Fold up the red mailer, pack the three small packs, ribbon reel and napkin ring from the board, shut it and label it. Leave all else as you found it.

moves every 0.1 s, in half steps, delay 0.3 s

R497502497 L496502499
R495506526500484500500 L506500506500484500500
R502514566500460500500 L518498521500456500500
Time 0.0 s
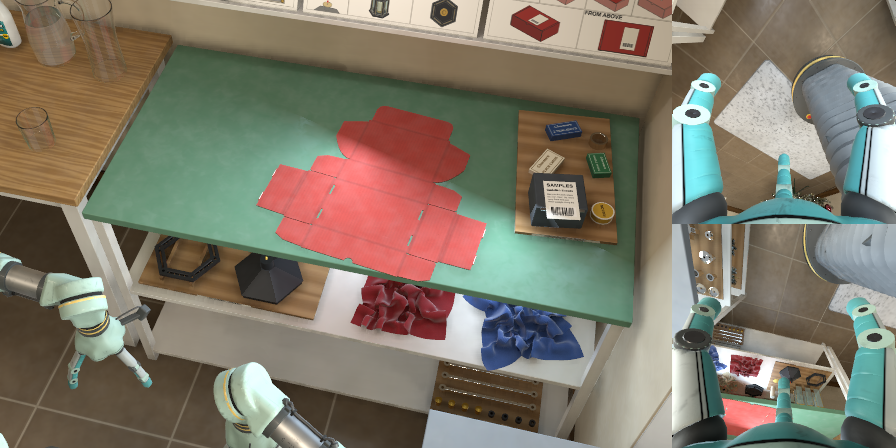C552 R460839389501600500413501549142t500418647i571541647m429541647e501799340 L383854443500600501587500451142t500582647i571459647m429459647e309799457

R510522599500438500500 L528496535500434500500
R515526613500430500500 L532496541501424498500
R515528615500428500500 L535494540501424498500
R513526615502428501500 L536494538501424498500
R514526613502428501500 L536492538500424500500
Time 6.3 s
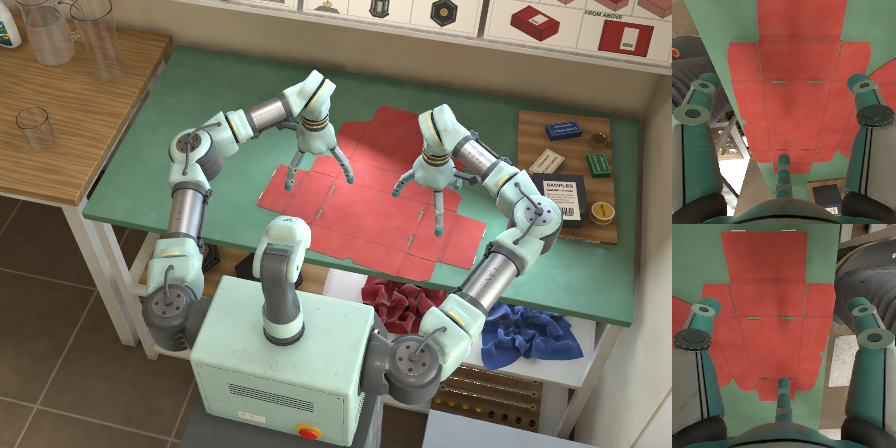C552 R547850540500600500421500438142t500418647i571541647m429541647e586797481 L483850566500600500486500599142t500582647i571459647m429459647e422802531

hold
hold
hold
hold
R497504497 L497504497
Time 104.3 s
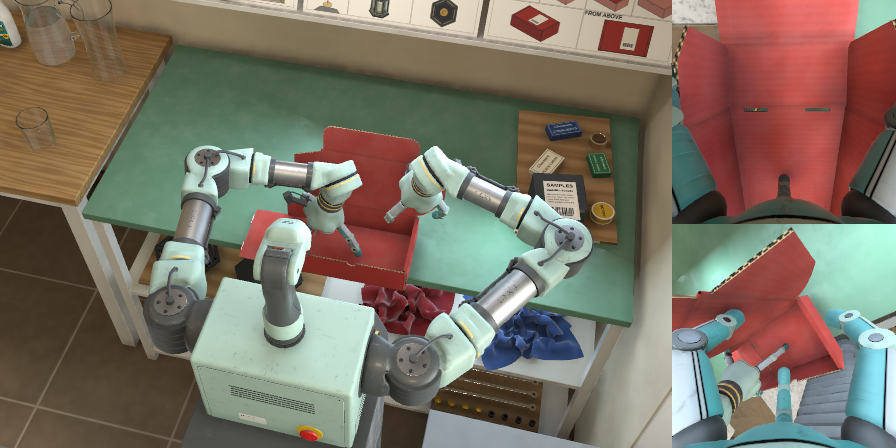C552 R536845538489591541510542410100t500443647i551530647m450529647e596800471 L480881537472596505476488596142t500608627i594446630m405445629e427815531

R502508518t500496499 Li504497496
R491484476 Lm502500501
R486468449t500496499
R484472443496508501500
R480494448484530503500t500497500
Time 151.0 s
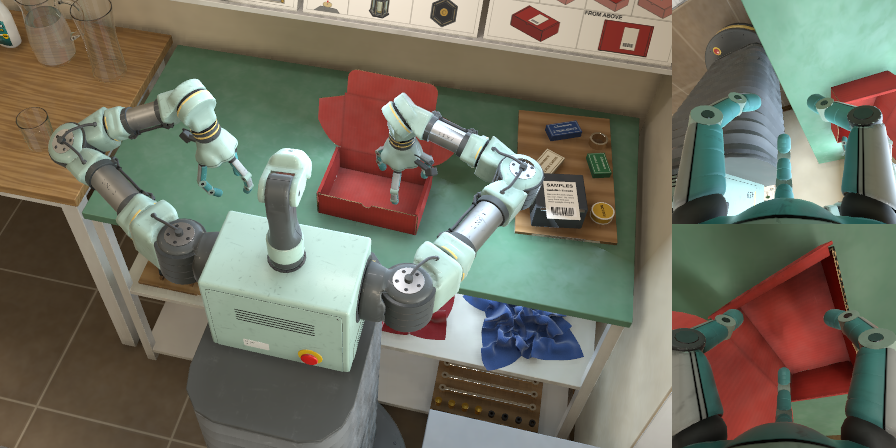C552 R534858566503599510404506474100t500442646i550529647m450529646e587808517 L437838545525597493511505599060t500538647i533481646m467481646e358808543

R636458450494458500500
R634460451494458500500
R634460451494460500500
R632460451494460500500
R634460451494460498500
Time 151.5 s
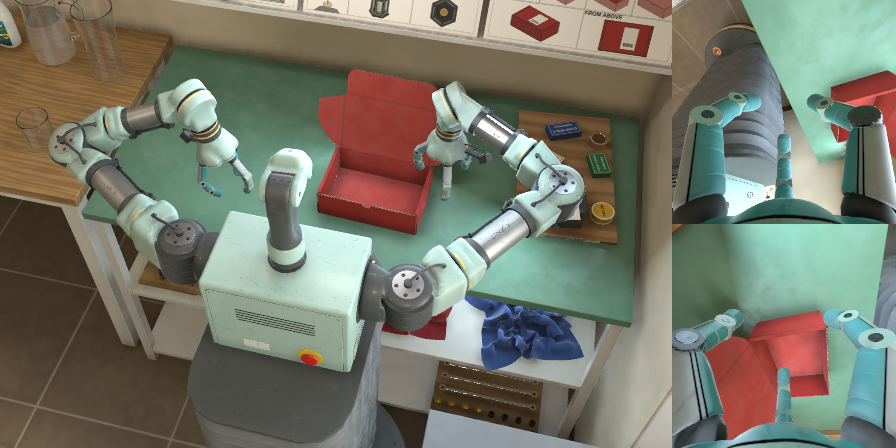C552 R562846555500600506415504447100t500442646i550529647m450529646e603798497 L437838545525597493511505599060t500538647i533481646m467481646e358808543

R634460451494458498500
R626462455494460498500
R585472468494472498500
hold
hold
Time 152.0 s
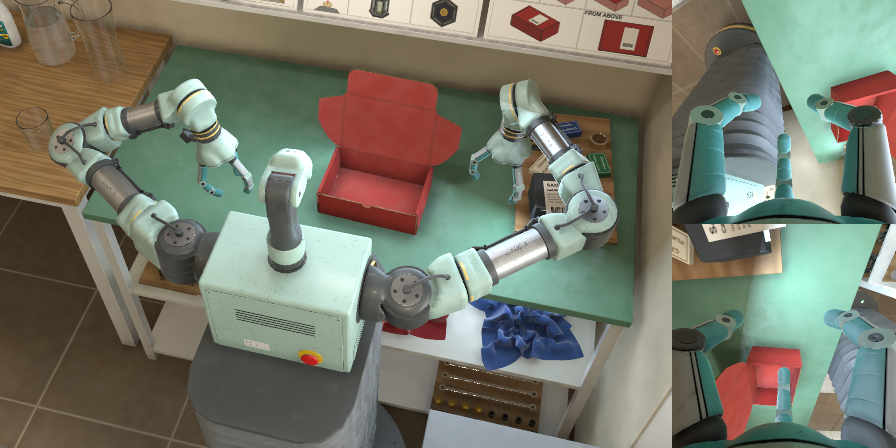C552 R592837545499600501436501423100t500442646i550529647m450529646e611792477 L437838545525597493511504599060t500538647i533481646m467481646e358808543

hold
hold
hold
hold
hold
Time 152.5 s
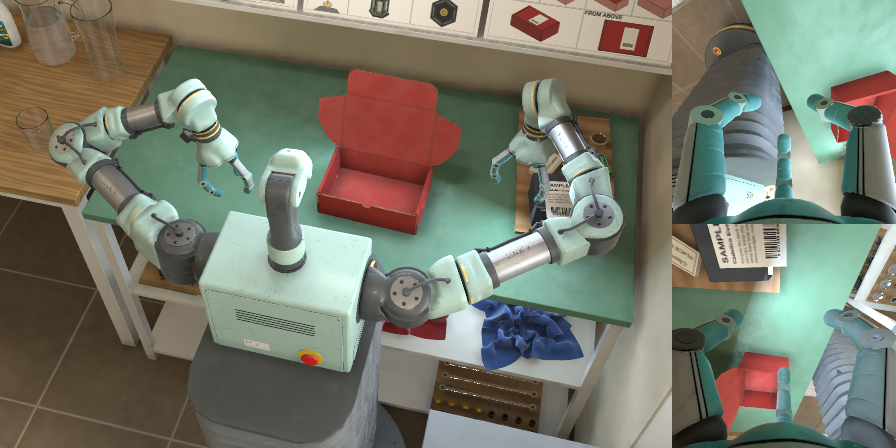C552 R597836543500600500441500419100t500442646i550529647m450529646e612791475 L437838545525597493511505599060t500538647i533481646m467481646e358808543

R496496499
hold
hold
hold
R499498497
R499508497e499512504 L499508497e502512501
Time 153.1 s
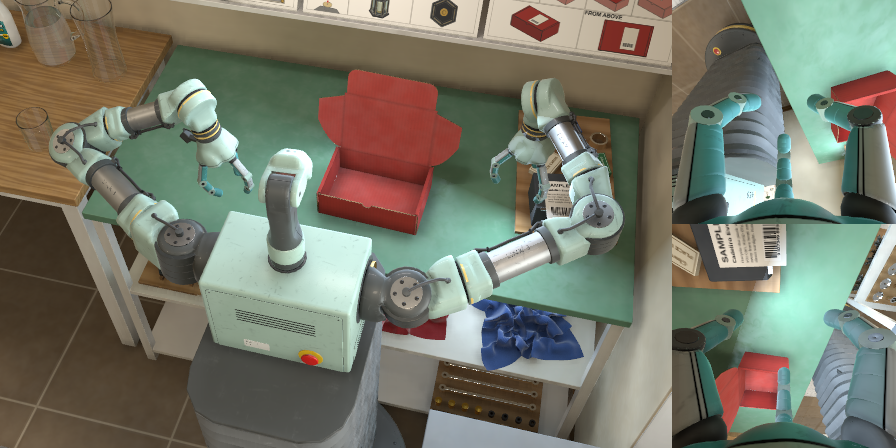C552 R597836543500600500441500419100t500442646i550529647m450529646e612791475 L437838545525597493511504599060t500538647i533481646m467481646e358808543

R499524497e499528504 L499524497e501526503
R499538497e499542504 L499538497e501542503
R501538498e499544504 L500538500e503542503
R501528498e499532504 L500528500e503532503
hold
hold
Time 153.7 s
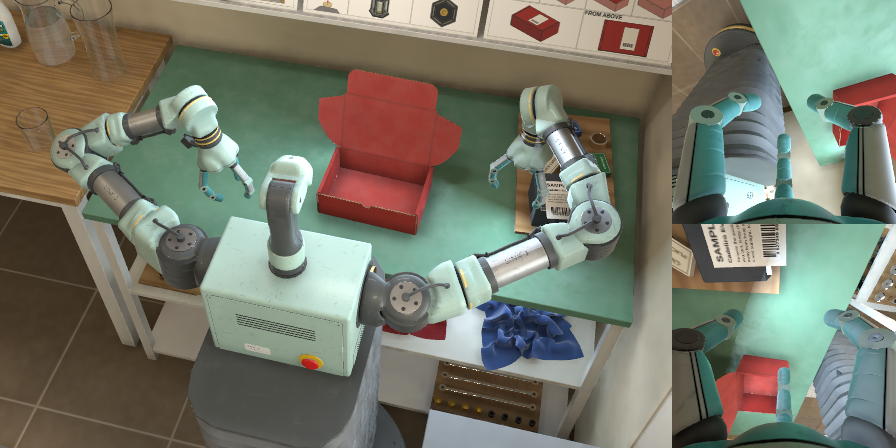C552 R597842543500600500441500419100t500442646i550529647m450529646e612797475 L437844545525597493511505599060t500538647i533481646m467481646e358814543

hold
hold
L499500497
hold
hold
R500496494 B500500502
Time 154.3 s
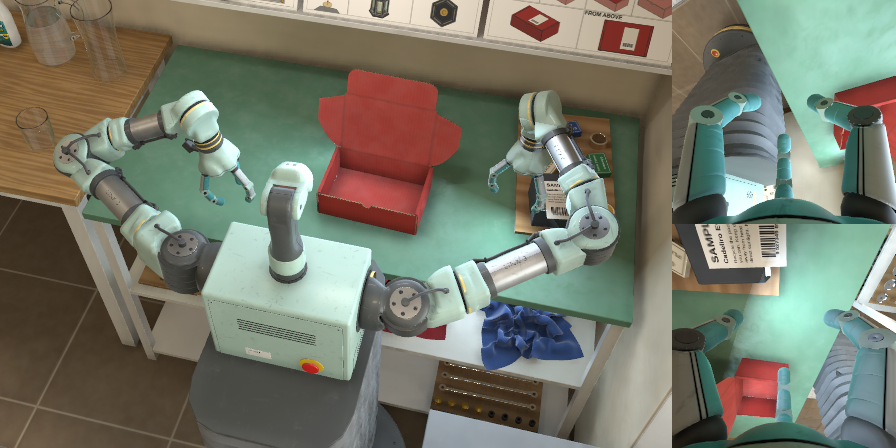C552 R597844543500600500441500419100t500442646i550529647m450529646e612799475 L437846545525597493511505599060t500538647i533481646m467481646e358815543

R503496491500502500500 B500500504
R508498484 B500500507
R511498481500504500500 B500500509
R515498476500506500500 B500500512
R518498472500508500500 B500500514
R520498467500508500500 B500500516
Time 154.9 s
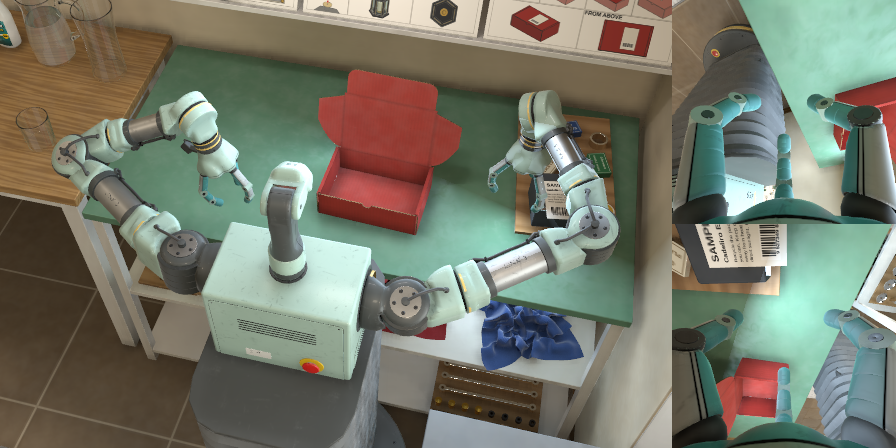C552 R597844543500600500441500419100t500442646i550529647m450529646e612799476 L436846544525597493510505599060t500538647i533481646m467481646e356816541

R523496464500508500500 B500500518
R525496460500508500500 B500500519
R525498458500508500500 B500499521
R528498455500510500500 B500499522
R531498454500510500500 B499500523
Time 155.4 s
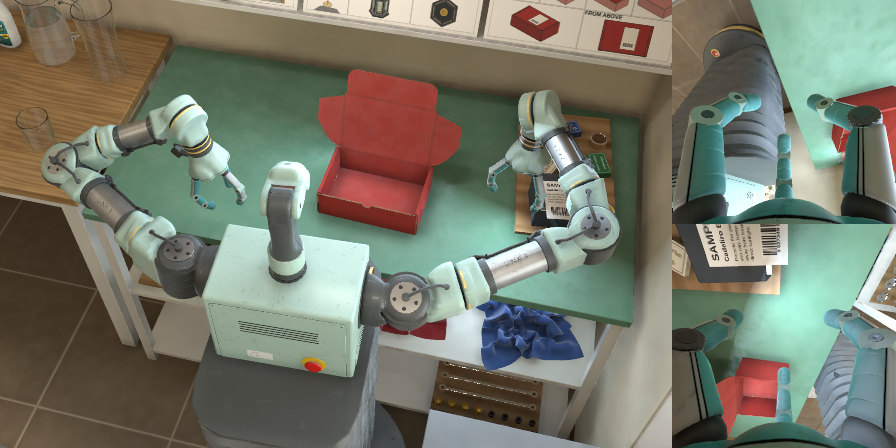C552 R596844543500600500441500419100t500442646i550529647m450529646e613801477 L431846542525597495504504600060t500538647i533481646m467481646e351816534

R532498452500510500500 B499500524
R528496450500510500500 B500500524
R530496449500512500500 B500500524
R532498452500512500500 B500500524
R532498452500510500500 B500499524
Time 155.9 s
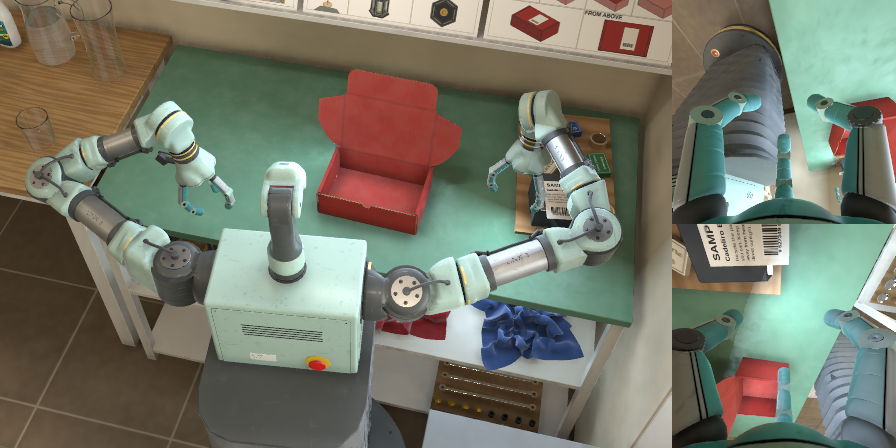C552 R596844544500600500442500419100t500442646i550529647m450529646e614804478 L424846538526597497496504600060t500538647i533481646m467481646e345816523

R529496453500510500500 B500499523
R528498455500510500500 B500500522
R528498457498510499500 B500500521
R525496460499508497500 B500500520
R523496464499508497500 B500500518
